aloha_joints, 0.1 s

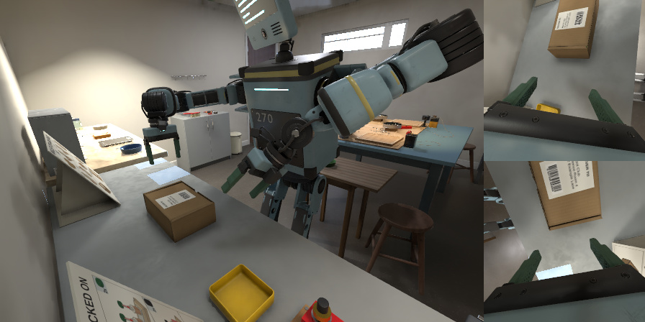R joints 93 40 -77 96 86 -93 -35, 495 -199 177, 2 7 -100, 100 -2 1, 95. L joints 138 53 -147 122 82 -16 -30, 465 202 174, 43 -51 -75, -87 0 -50, 100. Torso joints 501. Base. Camera 801 590 455, -62 -70 -36, -74 67 -4
[2.415, 0.924, -2.562, 2.123, 1.428, -0.286, -0.526, 0.91, 1.618, 0.700, -1.352, 1.667, 1.494, -1.631, -0.604, 0.86, 0.501, 0.000, 0.000, 0.000]

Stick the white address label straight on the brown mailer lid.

[2.420, 0.926, -2.563, 2.123, 1.433, -0.287, -0.531, 0.91, 1.627, 0.796, -1.327, 1.681, 1.531, -1.642, -0.683, 0.91, 0.500, 0.000, 0.000, 0.000]
